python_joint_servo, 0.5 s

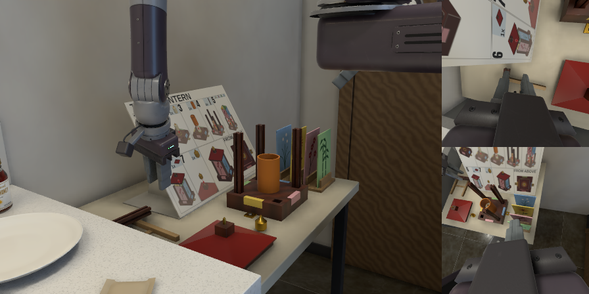R joints 26 20 44 135 -48 -53 -20, 324 -168 288, 54 40 -74, 59 -81 -1, 0. L joints 24 68 13 95 -69 -16 -34, 456 302 105, 27 -17 -95, -95 -21 -23, 27. Torso joints 910. Base. Camera -243 681 387, 75 -60 -26, -63 -78 -3
right.servo_j([0.447, 0.343, 0.775, 2.348, -0.837, -0.923, -0.353])
right.gripper.move(0.000)
left.servo_j([0.423, 1.187, 0.220, 1.652, -1.203, -0.287, -0.585])
left.gripper.move(0.027)
torso.move(0.910)
base.move(0.000, 0.000, 0.000)

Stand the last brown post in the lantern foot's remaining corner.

right.servo_j([0.447, 0.367, 0.740, 2.372, -0.830, -0.932, -0.365])
left.servo_j([0.331, 1.118, 0.534, 1.204, -0.743, 0.156, -0.939])
torso.move(0.909)
